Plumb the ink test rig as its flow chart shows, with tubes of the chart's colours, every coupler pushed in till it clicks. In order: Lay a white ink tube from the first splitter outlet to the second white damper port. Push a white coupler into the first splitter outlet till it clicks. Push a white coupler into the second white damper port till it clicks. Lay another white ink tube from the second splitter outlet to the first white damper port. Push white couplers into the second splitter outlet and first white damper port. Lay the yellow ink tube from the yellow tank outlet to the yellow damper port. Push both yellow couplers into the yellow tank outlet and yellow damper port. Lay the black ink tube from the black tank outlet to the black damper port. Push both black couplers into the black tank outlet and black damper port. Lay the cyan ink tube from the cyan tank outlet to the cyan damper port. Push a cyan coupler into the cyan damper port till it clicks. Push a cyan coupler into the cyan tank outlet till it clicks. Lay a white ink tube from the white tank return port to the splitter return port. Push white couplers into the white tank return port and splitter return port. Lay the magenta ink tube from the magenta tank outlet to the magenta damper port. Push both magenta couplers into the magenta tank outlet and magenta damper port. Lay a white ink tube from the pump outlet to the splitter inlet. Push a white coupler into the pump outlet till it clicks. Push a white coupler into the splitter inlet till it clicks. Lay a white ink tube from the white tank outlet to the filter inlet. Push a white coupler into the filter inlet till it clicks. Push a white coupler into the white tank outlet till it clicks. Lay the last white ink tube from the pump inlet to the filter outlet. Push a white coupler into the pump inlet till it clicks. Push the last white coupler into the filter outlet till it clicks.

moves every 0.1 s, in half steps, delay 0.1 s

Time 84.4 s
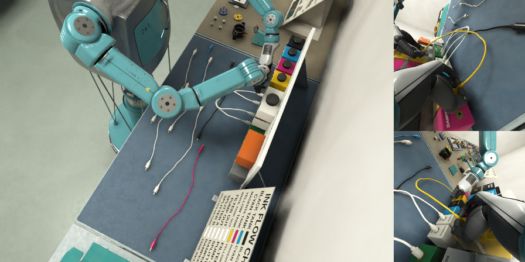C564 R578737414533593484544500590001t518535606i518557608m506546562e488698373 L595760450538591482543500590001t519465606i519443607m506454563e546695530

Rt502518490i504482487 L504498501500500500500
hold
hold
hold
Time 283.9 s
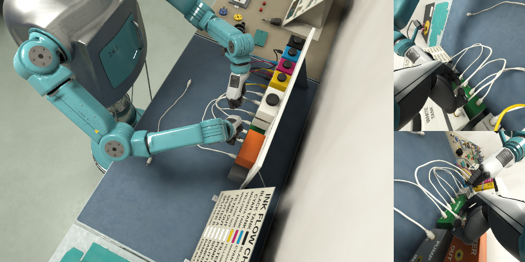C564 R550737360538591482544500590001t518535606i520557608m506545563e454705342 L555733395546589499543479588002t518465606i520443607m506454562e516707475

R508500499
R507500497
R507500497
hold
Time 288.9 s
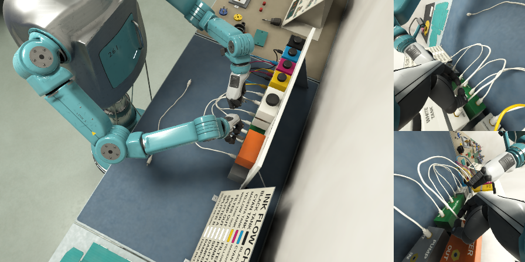C564 R550735361546586477544500590000t518535606i519555608m506543574e451708341 L555733395546589499543479588002t518465606i520443607m506454562e516707475

Rt502518488i502484488m500500497
Rt502519488i501483488m500500497
R502494500t502518490i502483489m500500497
R504492499t502514493i502486492m500500497
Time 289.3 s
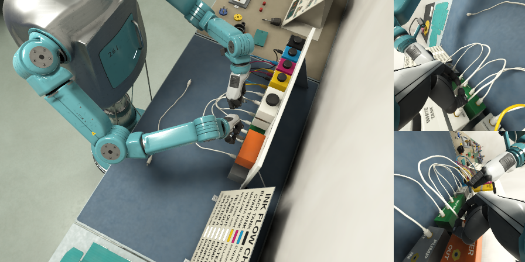C564 R549736361546586477544500590000t517537605i520554607m506543570e451708341 L555733395546589499543479588002t518465606i520443607m506454562e516707475

R509492495t502510495i502490494m500500497
R513494492t502512494i502488493m500500497
R514496490t502514492i503486491m500500497
R514498486t501516491i503484489m500500497
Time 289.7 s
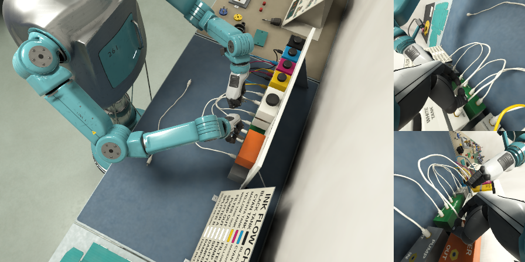C564 R550735361546586478543500590000t519537605i519554608m506543566e452707341 L555733396546589499543479588002t518465606i520443607m506454562e516707475

Rt502518490i504483488
Rt502520489i504481487m500501498
hold
Rm500501499
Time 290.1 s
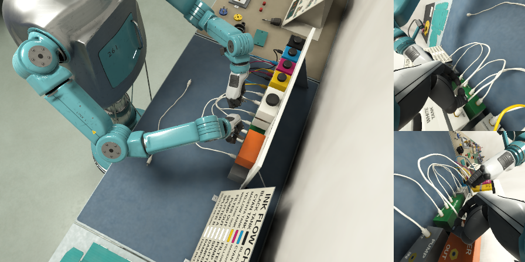C564 R550735361546586478543500590000t519537605i519554607m506544563e452707341 L555733396546589499543479588002t518465606i520443607m506454562e516707475

hold
hold
R515500482
R517500478
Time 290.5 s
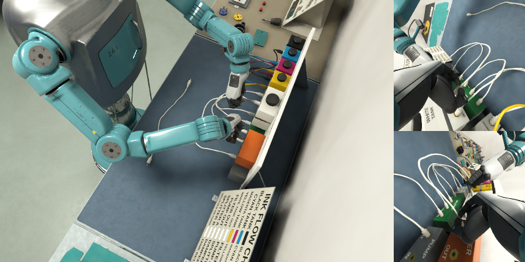C564 R550735361546586478543500590000t519537605i519554607m506545563e452707341 L555733396546589499543479588002t518465606i520443607m506454562e516707475

R520498475
R524496473
R521498477
R524498473
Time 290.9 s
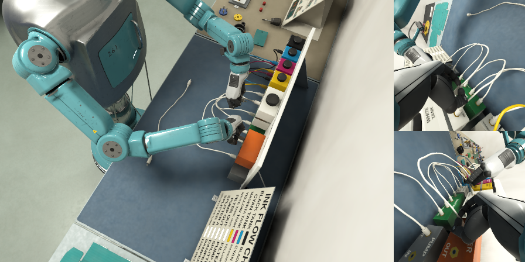C564 R551735360546586478543500590000t519538605i519554607m506545563e453706341 L555732396546589499543479588002t518465606i520443607m506454562e516707475

hold
R522498475
R514496484
R505496491
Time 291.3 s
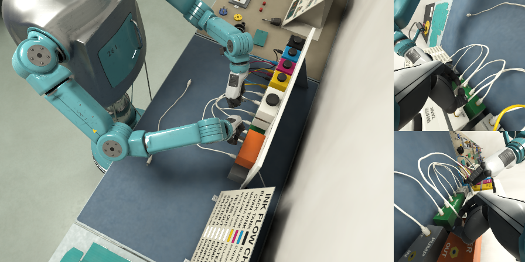C564 R551735360546586478542500591000t519538605i519554607m506545563e453706341 L554732396547589499543479588002t518465606i520443607m506454562e516707475

R503496492
hold
hold
hold
Li501509494
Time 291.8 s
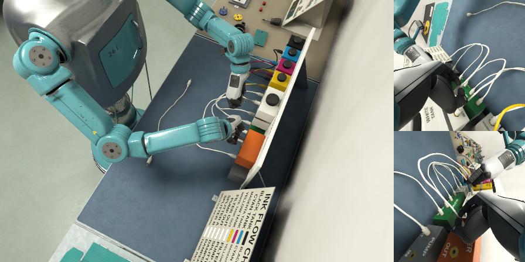C564 R551735360546586478543500590000t518538605i519554608m506545563e452706341 L555733396546589499543479588002t518465606i520443607m506454562e516707475

hold
hold
hold
R505498493
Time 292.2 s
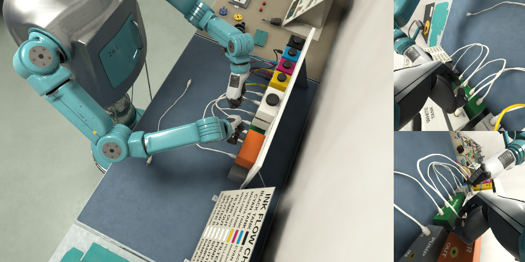C564 R551735360546586478543500590000t518538605i519554608m506545563e452706341 L555733396546589499543479588002t518465606i519443607m506454562e516707475

R505498495
R502500498
R498500500
R496500501
R496500501t502518489i504482487
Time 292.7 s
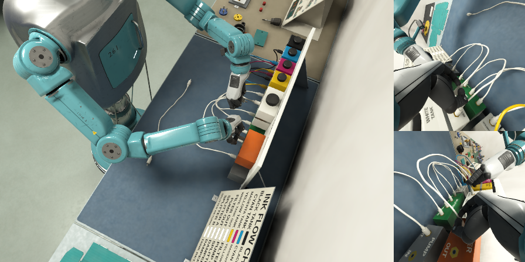C564 R551735360546586477544500590000t518538605i519554608m506545563e452707341 L555733395546589499543479588002t518465606i519443607m506454562e516707475

Rt502514492i503485490m500501499
Rt502513493i503486491
Rt502515491i503484489
Rt502516491
R496500501t502511494i502490493m500499503
R495498503t501500499i500502497m500498507
R489496505t500493501i498510499m500498511
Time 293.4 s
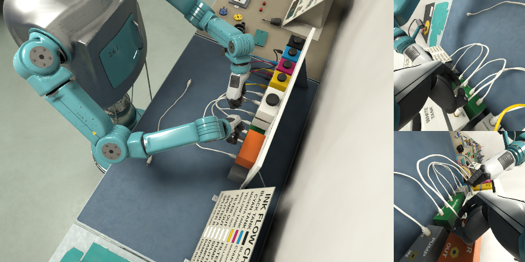C564 R551735360546586477544500590000t517537606i519554608m506545564e451707341 L555733395546589499543479588002t518465606i519443607m506454562e516707475

R483492506t501491502i499511500 L498500498
R475484503501500504500t500491502i498509501 L502504486
R470478498503500508500t500496500i499503500m500500502 L508510473
R464474495505500509500 L513516464
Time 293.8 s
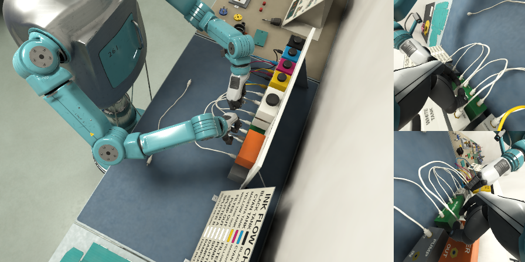C564 R546733361545587478544500590011t518528607i517566608m506543573e450708339 L556733394546589499543479588002t518465606i519443607m506454562e516707474

R463474493505500509500t500501499 L518518460
R466478495505500509500 L525512467
R476482497503500508500 L525506479t501491497i502510493
R488490498 L518500490t501492497
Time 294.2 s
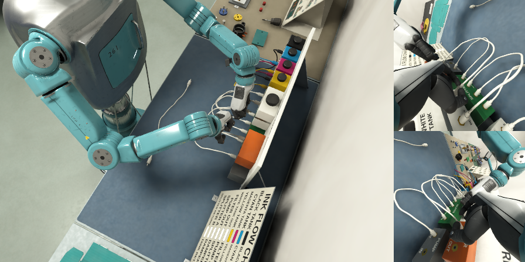C564 R539728359539590481544500590011t518528606i517565607m506543574e447707335 L560737386546589499543479588002t518465606i519443607m506454562e516704467

L507500497t501493498i501509494
hold
Lt501493497
hold
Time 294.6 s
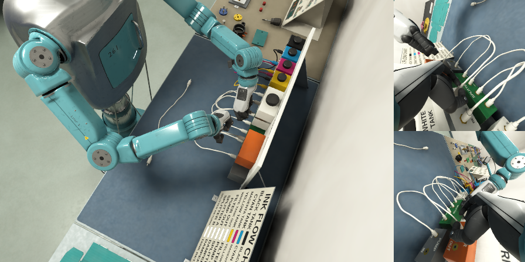C564 R538727359538591481544501590011t518529606i517565607m506543574e447706335 L561737386546589499543479588002t518466607i519443607m506454562e517702465

hold
hold
hold
L502502498
L505504497
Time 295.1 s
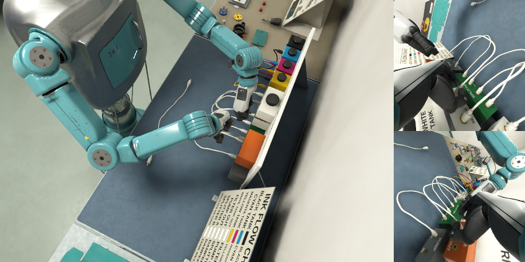C564 R538727359538590481544501590011t518529606i517565607m506543574e447706335 L561737386546589499543479588002t519466607i519443607m506454562e516702465

L507502495
L507502495
L507500497
L506500499
